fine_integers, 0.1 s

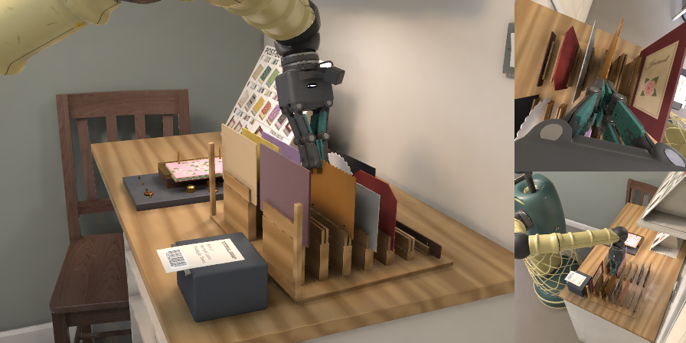R 766 -80 172, 8 -33 -94, -97 -24 0, 1. Base. Camera 505 -993 463, 17 93 -31, 98 -18 0
76622,-8025,17239,22847,-17854,4057,80,0,0,0

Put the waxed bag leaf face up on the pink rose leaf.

76644,-8056,20111,22831,-17857,4072,10,10,4,1
